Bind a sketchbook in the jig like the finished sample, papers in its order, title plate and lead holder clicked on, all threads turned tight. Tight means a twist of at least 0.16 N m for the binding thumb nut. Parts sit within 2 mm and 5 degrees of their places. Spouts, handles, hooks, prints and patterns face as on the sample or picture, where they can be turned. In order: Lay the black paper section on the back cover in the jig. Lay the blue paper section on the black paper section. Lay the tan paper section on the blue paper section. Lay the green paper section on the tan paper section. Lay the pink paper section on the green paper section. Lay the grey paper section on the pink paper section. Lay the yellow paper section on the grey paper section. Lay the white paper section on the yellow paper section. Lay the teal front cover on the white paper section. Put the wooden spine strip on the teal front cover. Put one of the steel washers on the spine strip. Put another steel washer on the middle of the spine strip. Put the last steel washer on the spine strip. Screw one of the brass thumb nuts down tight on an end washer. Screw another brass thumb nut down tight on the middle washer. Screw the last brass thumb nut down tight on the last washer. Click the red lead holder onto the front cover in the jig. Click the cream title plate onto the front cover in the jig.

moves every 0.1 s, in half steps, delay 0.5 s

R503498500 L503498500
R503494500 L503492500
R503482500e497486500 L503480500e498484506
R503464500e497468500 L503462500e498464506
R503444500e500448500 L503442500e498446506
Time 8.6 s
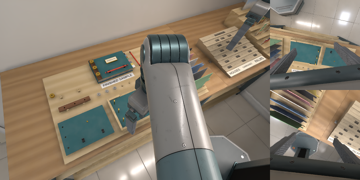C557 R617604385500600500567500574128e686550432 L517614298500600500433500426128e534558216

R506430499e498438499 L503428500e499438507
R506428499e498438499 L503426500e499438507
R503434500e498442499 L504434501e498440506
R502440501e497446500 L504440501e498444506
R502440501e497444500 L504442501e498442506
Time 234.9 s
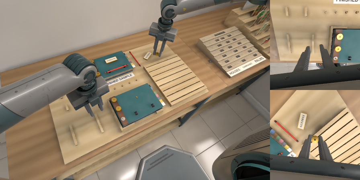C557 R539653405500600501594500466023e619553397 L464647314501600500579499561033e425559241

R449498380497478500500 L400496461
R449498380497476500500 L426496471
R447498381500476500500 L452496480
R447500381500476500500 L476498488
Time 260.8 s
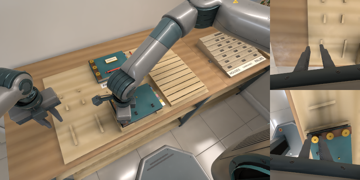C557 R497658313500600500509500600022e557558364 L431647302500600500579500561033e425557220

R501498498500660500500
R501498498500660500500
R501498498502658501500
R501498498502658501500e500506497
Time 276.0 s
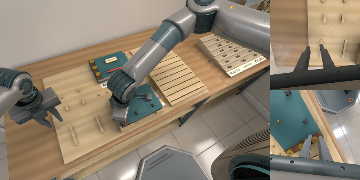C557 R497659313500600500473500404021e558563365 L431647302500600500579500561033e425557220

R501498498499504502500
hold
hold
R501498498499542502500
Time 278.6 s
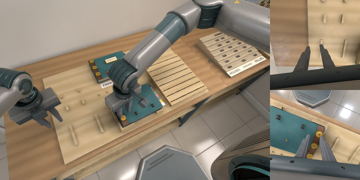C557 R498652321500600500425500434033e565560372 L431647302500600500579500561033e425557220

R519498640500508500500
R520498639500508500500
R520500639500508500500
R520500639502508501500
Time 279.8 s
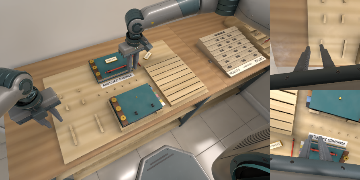C557 R506652385500600500417499444022e589560388 L431647302500600500579500561033e425557220

R513536574
R508522545
R505510522502502501500
hold
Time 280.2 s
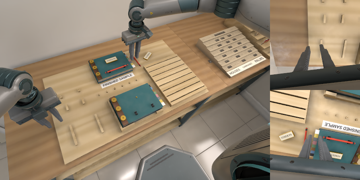C557 R509655406500600499415500448022e589565387 L431647302500600500579500561033e425557220

hold
hold
hold
R502508497503500500500
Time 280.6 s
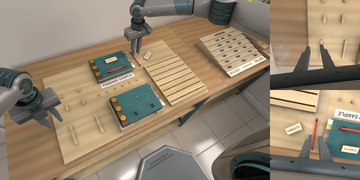C557 R510660417500600499414500450022e586569385 L431647302500600500579500561033e425557220

R502520494
R502538494
R504552495
R504556498
R504552498
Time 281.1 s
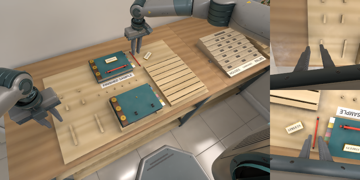C557 R510661418500600500413500450022e586570385 L431647302500600500579500561033e425557220

R503534500
R502518497
hold
hold
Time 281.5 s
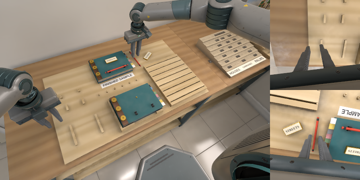C557 R510668418500600500413500450022e585574383 L431647302500600500579500561033e425557220

hold
R503498500500500500478
hold
hold
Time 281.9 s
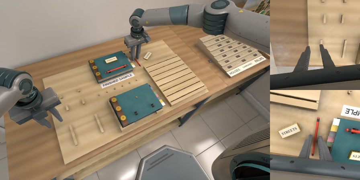C557 R510672418500600500413500450022e584577382 L431647302500600500579500561033e425557220

hold
hold
hold
R506480492500498500500
R507460482500494500500
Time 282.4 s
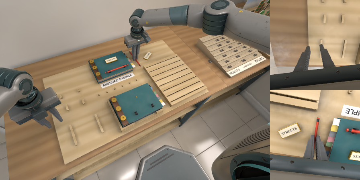C557 R510672418500600501413500450007e583577382 L431647302500600500579500561033e425557220

R509428463500482500500
R512410440500472500500
R515412417500462500500
R517430401497454500500
R519456393497450500500
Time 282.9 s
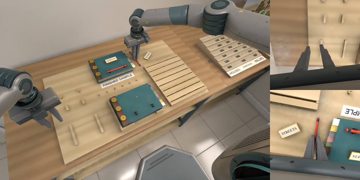C557 R510671417500600501414501449007e584575383 L430647302500600500579500561033e425557220

R519476390498448499500e521472512
R517490388498448499500e511482506
R519496390498448499500e503486502
R519498390498448499500
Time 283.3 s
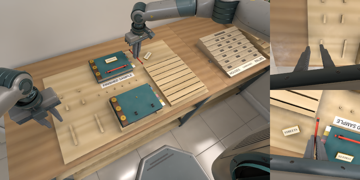C557 R512658407500600502424501435007e592566389 L431647302500600500579500561033e425557220

R519500390498448499500
R518498391498448499500
R516498390498448499500
R518498391498448499500
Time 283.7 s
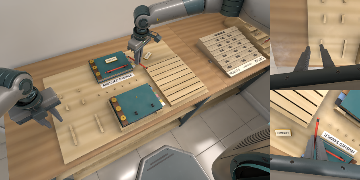C557 R514655391500600501444501417007e595562390 L431647302500600500579500561033e425556220

R519498390498448499500
R519498390500448500500
R518498391500448500500
R518498391499448502500
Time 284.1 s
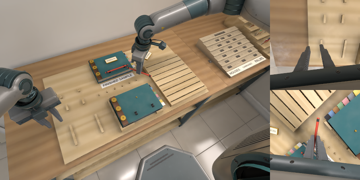C557 R516656374500600501469501405007e595560390 L431647302500600500579500561033e425556220

R518498391498448499500e459496480
R518498391498448499500
R518498391498448499500
R518498394498450499500
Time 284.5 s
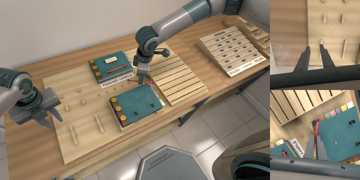C557 R518656357500600501496501400007e591560389 L431647302500600500579500561033e425556220

R519500400500452500500
R515500417500462500500
R513500439500472500500
R509498463497482500500
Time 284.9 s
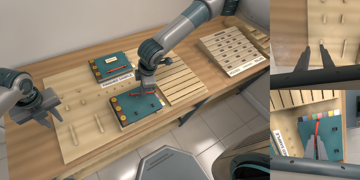C557 R520656341500600501523501403007e585559386 L431647302500600500579500561033e425557220

hold
R503498492
R502498497500500500500
hold
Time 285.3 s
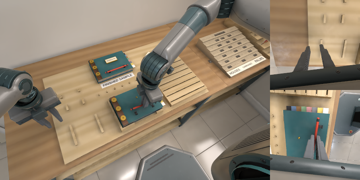C557 R521656327500600501544501410007e579560382 L431647302500600500579500561033e425557220

hold
hold
hold
hold
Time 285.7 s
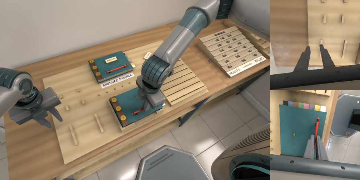C557 R522656325500600500548500412007e579560382 L431647302500600500579500561033e425557220

R502500501
R500504503
R500508503
R502510501
R503512500
R503514500
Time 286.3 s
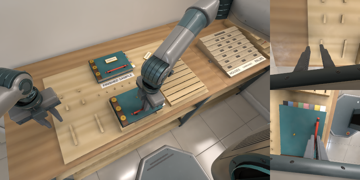C557 R522656325500600500548500412007e578560382 L431647302500600500579500561033e425557220

R503514500
R503514500
R503516500
R503516500
